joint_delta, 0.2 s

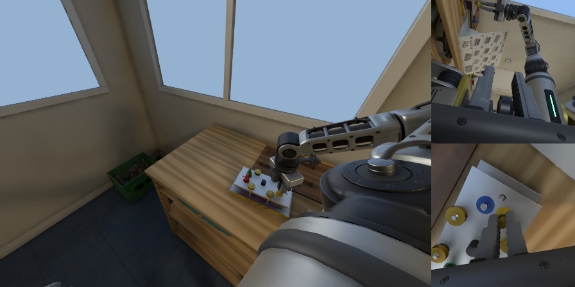R joints 61 111 -93 131 69 -69 145, 189 -460 881, -9 -17 -98, -88 48 0, 10. L joints 101 52 -146 108 -160 -65 127, 302 103 1001, -32 -95 0, -1 0 100, 25. Torso joints 437. Base. Camera 105 -57 1326, 60 -54 -59, -67 -75 0

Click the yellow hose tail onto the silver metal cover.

R498496495498494505505511 L501500500501500500501500 B500500500
